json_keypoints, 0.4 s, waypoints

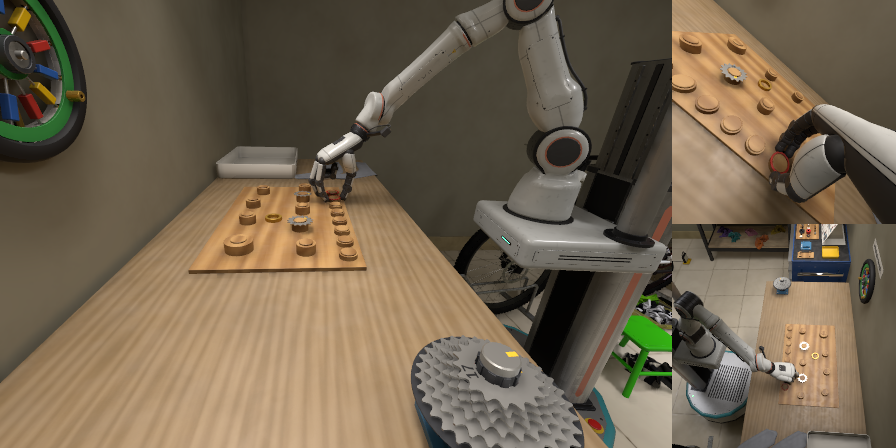R 634 -105 30, 0 0 -100, 97 25 0, 36, tips 22 37 176, 34 94 178, 9 95 178, -14 57 93, -30 55 84. Base. Camera 611 808 319, 1 -92 -39, -100 -3 3
{"arm": {"points": [634.5, -105.4, 150.1, 607.3, -112.1, 30.1, 661.6, -97.8, 30.1], "thumb": [21.5, 37.1, 176.4], "index": [33.7, 94.0, 177.7], "middle": [8.9, 95.0, 177.5], "ring": [-14.1, 57.0, 93.3], "little": [-30.2, 55.5, 84.4]}, "base": [0.0, 0.0, 0.000]}

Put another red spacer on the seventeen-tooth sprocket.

{"arm": {"points": [634.3, -103.9, 170.1, 614.8, -108.5, 50.1, 653.8, -98.2, 50.1], "thumb": [21.6, 44.0, 175.4], "index": [33.4, 91.4, 177.4], "middle": [8.9, 92.4, 176.8], "ring": [-13.9, 56.9, 86.1], "little": [-29.0, 56.5, 78.7]}}
